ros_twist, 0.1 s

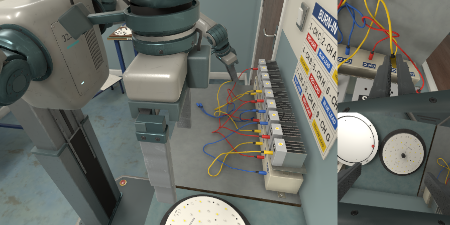R 464 -330 473, 0 0 -100, 0 100 0, 128. L 587 441 155, 36 20 -91, -48 88 0, 11. Base. Camera 521 -538 720, -22 75 -62, 97 21 -9

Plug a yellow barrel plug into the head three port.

right_twist: {linear: {x: -0.004, y: -0.002, z: 0.001}, angular: {x: 0.00, y: 0.00, z: 0.00}}
right_gripper: {position: 0.128}
left_twist: {linear: {x: 0.158, y: -0.038, z: 0.009}, angular: {x: 0.01, y: -0.01, z: -0.84}}
left_gripper: {position: 0.000}
cmd_vel: {linear: {x: 0.000, y: 0.000}, angular: {z: 0.00}}
